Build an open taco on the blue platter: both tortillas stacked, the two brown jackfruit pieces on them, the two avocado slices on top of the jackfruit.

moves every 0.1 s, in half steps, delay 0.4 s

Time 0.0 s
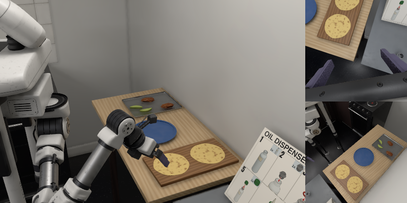C527 R499663468539583539578494437110e421680416

hold
B498502500
B493508500
B485516500
B478524500
B472530500
B467535500
B464538501
B463540501
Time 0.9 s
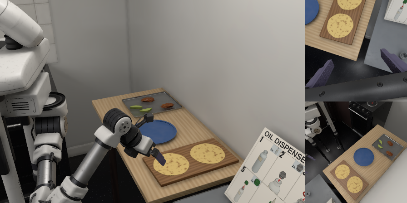C527 R494663471538583540578494437110e418680419

B463540500
B465538500
B468534500
B473529500
B479522500
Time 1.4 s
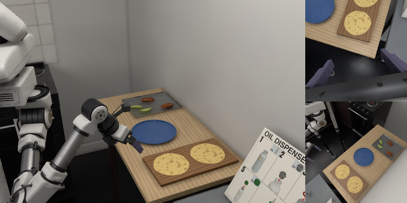C527 R474663489539583540578494437110e399680436

B486515500
hold
hold
hold
hold
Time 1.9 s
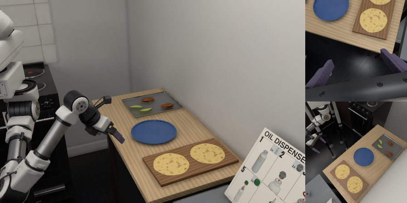C527 R458663503539583539578494437110e382680451

hold
hold
hold
R512506504495496496460e496488495
R524512511492490491460e494478491
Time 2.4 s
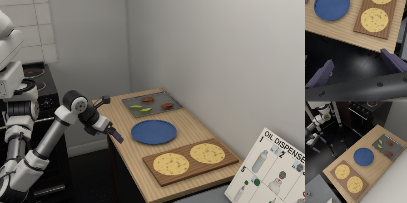C527 R458663504539583539578494437110e381680452

R539520514487484488460e508486496
R550526517484478485460
R558528523482476481460
R560530523482476481460
R559528521480476480467
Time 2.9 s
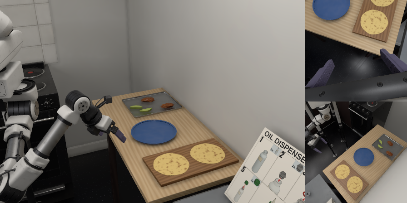C527 R461665505540584538580488441101e380678451

R559528521480476480500
R559530524480476480500
R560530523482476481500
R560528523482476481500
R559528524480476480500
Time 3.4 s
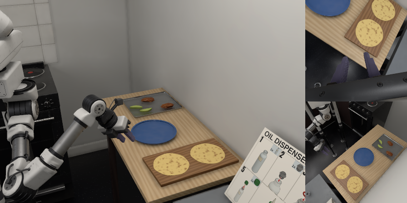C527 R476672510546583533587466464031e388679453

R559528524480478480500
R559528521480478480500
R559528521482476481500
R558528523482476481500
R558530523482476481500
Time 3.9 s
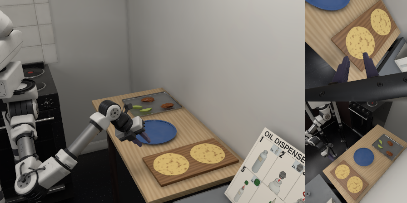C527 R492680517553580529585448491032e397680457

R555536523482478481500
R546548519485482484500e513526520
R534558515490486487500
R520558507495492494500
R508546503
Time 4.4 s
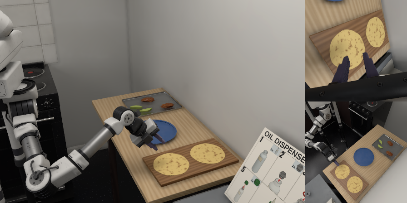C527 R508688522559576527574435519032e404681460

R500526500
hold
hold
hold
R501502498
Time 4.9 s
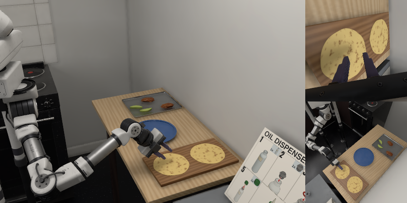C527 R514701525562573527567432529032e405688464

R502506497
R504508495
R505510496
R505510496
R502510497
R504510495
R504510495
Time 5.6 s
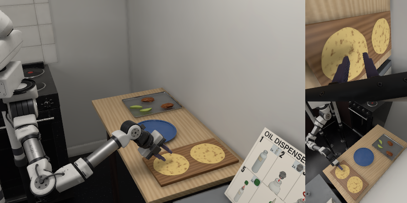C527 R514702524562573527567432529032e404689464

R505510496
R505510496
R505510496
R501510498
R500512500
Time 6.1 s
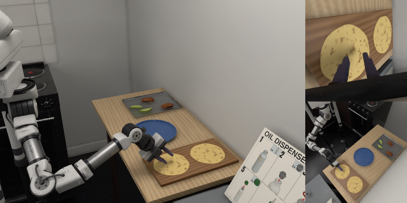C527 R516705523562573527567432529032e404690465

R500512500
R500500500
hold
hold
hold
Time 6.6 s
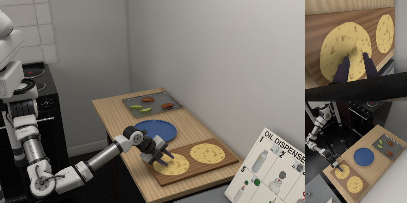C527 R516708522563573527567432529031e404691465

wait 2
R494502498
R486502492
R476502489
R468502486
R466502485
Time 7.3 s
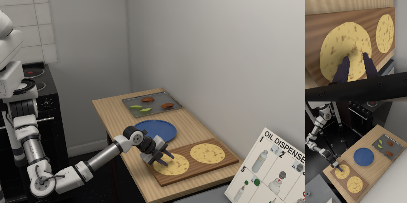C527 R516708522562573527567432529031e404690465

R471500486
R482494491
R488488493
R476484489
R459488482
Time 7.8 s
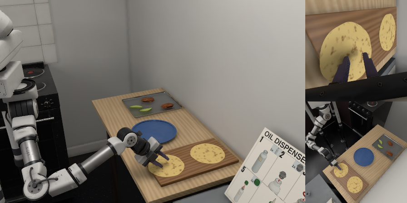C527 R510708520563573527567432529031e397692463

R448496476
R446504475
R456510482e448520499
R471514489
R486512495500500500500
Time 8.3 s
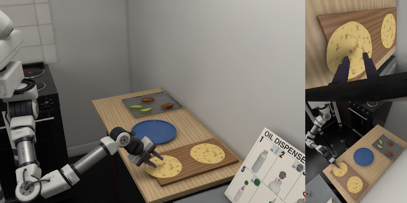C527 R503705517562573527567432529032e391692460

hold
hold
hold
R502508501498500503500
R503518502497500508500
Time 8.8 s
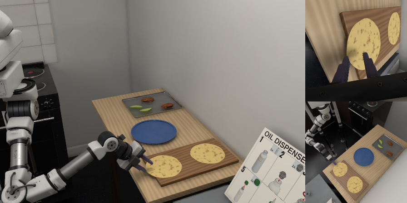C527 R493708512563573527567432529032e380696460

R506520502
R506516502
R508510503
R509504504
R511502506
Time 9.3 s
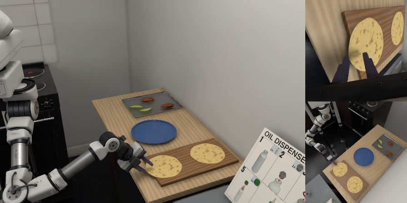C527 R494710513560575526569434530032e381695460

R512498504
R509494502
R504488501
R505486504
R506488505
